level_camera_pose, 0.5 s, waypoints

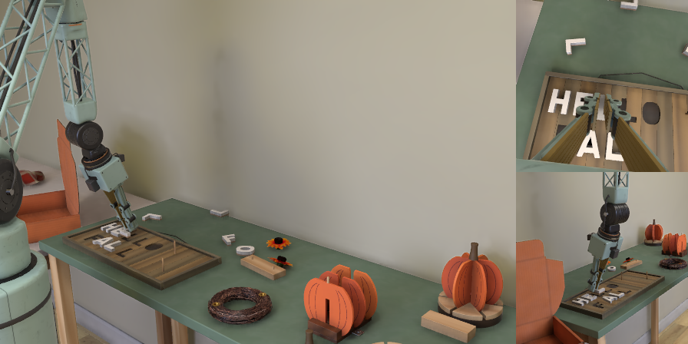R -431 700 1849, 26 93 26, 72 0 -69, 10. Camera 760, -1 28 96, 100 3 0
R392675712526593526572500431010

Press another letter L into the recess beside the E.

R392677712525593526573500431000
